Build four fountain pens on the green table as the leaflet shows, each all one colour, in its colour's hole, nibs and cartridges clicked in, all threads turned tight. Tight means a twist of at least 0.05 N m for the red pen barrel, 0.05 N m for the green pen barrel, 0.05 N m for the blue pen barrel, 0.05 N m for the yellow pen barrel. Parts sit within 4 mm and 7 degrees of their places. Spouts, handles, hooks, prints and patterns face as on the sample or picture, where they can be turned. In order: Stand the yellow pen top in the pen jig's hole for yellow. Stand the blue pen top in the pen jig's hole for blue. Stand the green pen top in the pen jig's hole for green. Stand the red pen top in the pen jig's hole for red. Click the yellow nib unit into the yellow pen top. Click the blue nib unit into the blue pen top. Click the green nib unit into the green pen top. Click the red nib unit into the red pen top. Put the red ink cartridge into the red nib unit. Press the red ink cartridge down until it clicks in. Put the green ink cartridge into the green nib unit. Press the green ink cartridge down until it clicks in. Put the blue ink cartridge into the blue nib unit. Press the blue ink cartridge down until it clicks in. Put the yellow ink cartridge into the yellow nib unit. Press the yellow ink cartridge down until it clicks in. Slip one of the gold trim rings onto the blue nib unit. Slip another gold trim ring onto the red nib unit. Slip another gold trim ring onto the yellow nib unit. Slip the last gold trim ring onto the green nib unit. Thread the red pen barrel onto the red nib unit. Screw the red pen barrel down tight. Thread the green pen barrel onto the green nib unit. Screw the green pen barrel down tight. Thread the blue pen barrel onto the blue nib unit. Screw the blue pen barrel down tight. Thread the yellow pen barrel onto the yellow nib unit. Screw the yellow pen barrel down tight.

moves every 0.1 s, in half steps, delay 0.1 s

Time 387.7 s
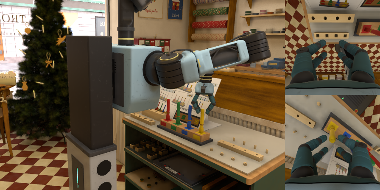C514 R572587526500600500405500530021t518481631i519518631m481518631r481482631e590514454 L506578595500600499561499421030t518523631i519477631m481477631r481523631e430524604

Rt500504500i500496500m500496500r500504500
R498500500500498498500t500501500i500497499m500497499r500503499
R500500498500504498500t500507497i500487495m500488495r500513495
R503500496500524500500t500514494i500477489m500479490r500522490
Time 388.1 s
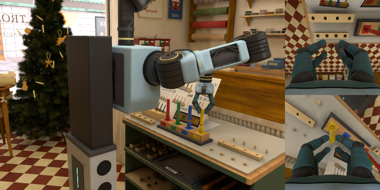C514 R572587526500600500404500527014t518485631i519515631m481513630r481487631e590514454 L506578595500600499561499421030t518523631i519477631m481477631r481523631e430524604

R507498495500550500500t500518491i500473485m500475486r500525486
R509498493500564500500t500517492i500475486m500482489r500518489
R509498491500568500500t500517492i500474486m500482489r500518489
R509498491500566500500m500482490
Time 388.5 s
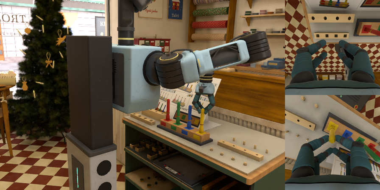C514 R573587526500600500414500552009t518487630i519512630m481506627r481495627e590513453 L506578595500600499561499421030t518523631i519477631m481477631r481523631e430524604

R507498491500562500500
R505498493500544500500t501514494i500477488m500485492r500515492
R501498494500524500500t501509497i500486494m500493497r500507497
Rt501510497i500483493m500490496r500509496
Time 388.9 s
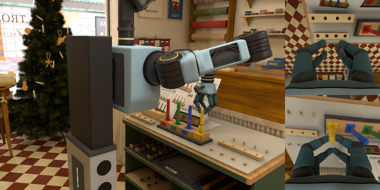C514 R575587525500600500435500576009t518487630i519512630m481506628r481495628e590513452 L506578595500600499561499421030t518523631i519477631m481477631r481523631e430524604

Rt501512496i500480491m500488494r500512494
R498500498t500515494i500477489m500485492r500515492
Rt500516493i500475487m500483490r500517490
hold
Rt501514493i500477487m500484491r500516491
Rt501513494i500478488m500486492r500514492
Ri500479489m500486493
Rt501515494i499477488m500484491r500516491
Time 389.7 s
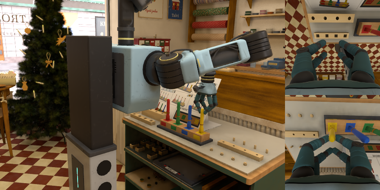C514 R574587525500600500436500577009t518487630i519512631m481505628r481495628e590513452 L506578595500600499561499421030t518523631i519477631m481477631r481523631e430524604

Rt501516493i499475487m500483490r500517490
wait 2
R498500498500496500500t500508497i500487495m500491496r500509496
R498500498500492500500t499500500i500501500m500501500r500500501
Rt500498500i500502500m500502500r500498500
Rt500496500i500504500m500504500r500496500
R500490498t501489500i500511500m500513501r500487501
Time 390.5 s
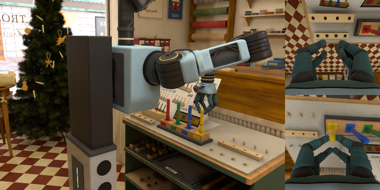C514 R574588525500600500434500575013t518485630i519515631m481508628r481493629e590513452 L506578595500600499561499421030t518523631i519477631m481477631r481523631e430524604

R500476498t501485501i500515500m500517502r500482502
R501458494t501490501i500511500m500516502r500484502
R506446489r500489501
R517454470m500506501r500494501e495480465
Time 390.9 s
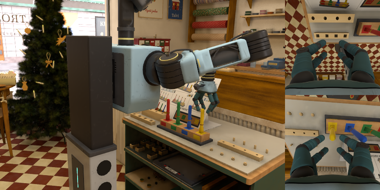C514 R575583525500600500434500575039t519472631i519527631m481523630r481477630e590511451 L506578595500600499561499421030t518523631i519477631m481477631r481523631e430524604

R532468450500498500500
R552484423
R567494403r500499500
R577498388500498500500m500501500r500499500
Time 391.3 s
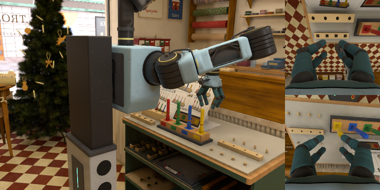C514 R581578516500600500433500574040t519472631i519528631m481527631r481473631e589511438 L506578595500600499561499421030t518523631i519477631m481477631r481523631e430524604

R580500383
R573498390498496500500
R563498404
R547500428
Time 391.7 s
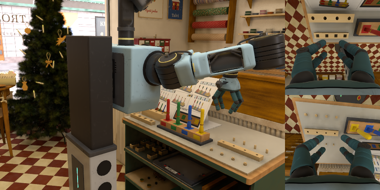C514 R594578498499600501432499573040t519472631i519528631m481528631r481472631e586517419 L506578595500600499561499421030t518523631i519477631m481477631r481523631e430524604

R531500452
R516500474
hold
hold
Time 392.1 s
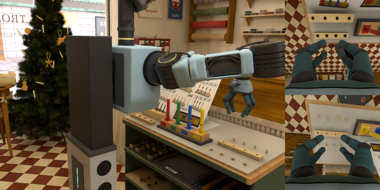C514 R599578490499600500432499573040t519472631i519528631m481528631r481472631e584520414 L506578595500600499561499421030t518523631i519477631m481477631r481523631e430524605

hold
hold
hold
R500498500
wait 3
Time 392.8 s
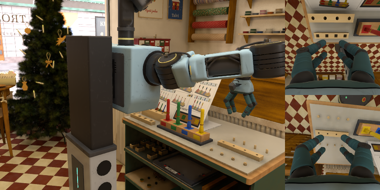C514 R599578490500600500432500573040t519472631i519528631m481528631r481472631e584519415 L506578595500600499561499421030t518523631i519477631m481477631r481523631e430524605

hold
hold
hold
hold
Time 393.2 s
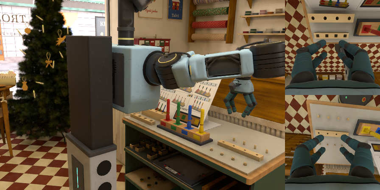C514 R599578490500600500432500573040t519472631i519528631m481528631r481472631e584519415 L506578595500600499561499421030t518523631i519477631m481477631r481523631e430524604

hold
hold
hold
hold
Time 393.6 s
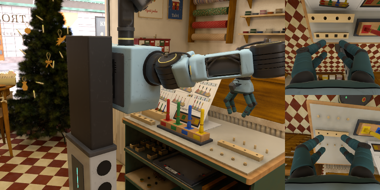C514 R599578490500600500432500573040t519472631i519528631m481528631r481472631e584519415 L506578595500600499561499421030t518523631i519477631m481477631r481523631e430524604

done
